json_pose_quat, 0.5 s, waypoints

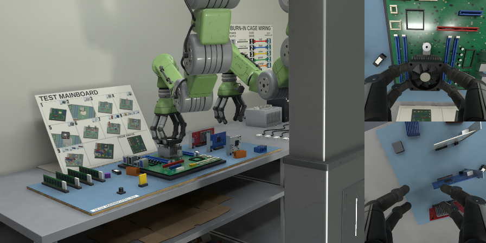R 492 -335 979, 0 0 -100, 26 97 0, 56, tips 19 -36 146, 18 36 147, -18 36 147, -18 -36 147. L 513 -27 950, 0 0 -100, -2 100 0, 54, tips 18 35 146, 18 -35 146, -18 -35 146, -18 35 146. Base. Camera -613 968 1258, 72 -68 -16, -69 -72 -4
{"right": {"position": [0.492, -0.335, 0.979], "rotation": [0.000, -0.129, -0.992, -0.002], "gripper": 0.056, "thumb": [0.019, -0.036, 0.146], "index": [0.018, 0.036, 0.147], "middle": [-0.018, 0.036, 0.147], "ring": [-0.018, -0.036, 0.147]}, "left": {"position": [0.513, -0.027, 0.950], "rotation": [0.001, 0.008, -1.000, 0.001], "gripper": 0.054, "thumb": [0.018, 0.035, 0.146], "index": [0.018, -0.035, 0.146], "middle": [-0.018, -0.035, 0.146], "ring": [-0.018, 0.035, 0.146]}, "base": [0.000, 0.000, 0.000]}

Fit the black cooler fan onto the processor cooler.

{"left": {"position": [0.512, -0.026, 0.944], "gripper": 0.039, "thumb": [0.018, 0.017, 0.142], "index": [0.018, -0.009, 0.139], "middle": [-0.018, -0.009, 0.139], "ring": [-0.018, 0.008, 0.140]}}
